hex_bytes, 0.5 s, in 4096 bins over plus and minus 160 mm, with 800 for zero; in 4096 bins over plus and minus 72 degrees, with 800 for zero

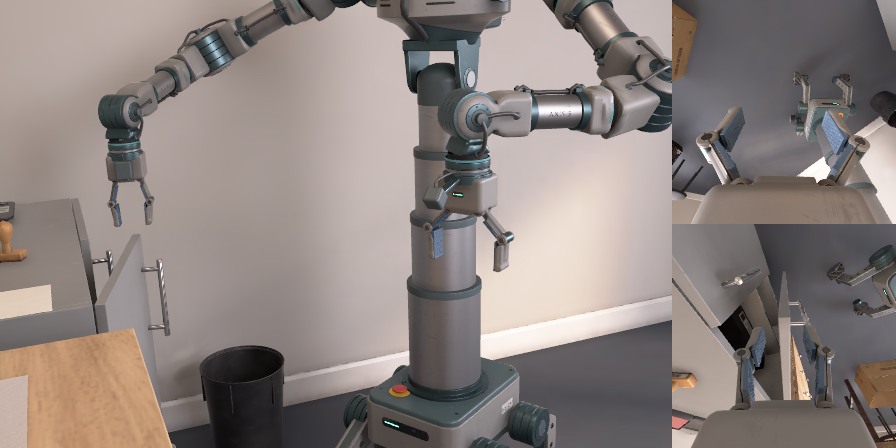R -434 409 1542, 0 100 0, 99 0 11, 50. L 175 378 1085, 0 100 0, -77 0 64, 96. Base. Camera 1245, -1 27 96, 100 5 0

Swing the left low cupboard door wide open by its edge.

7FF7F984C7F97FF8087AC800800800800800800000800800800
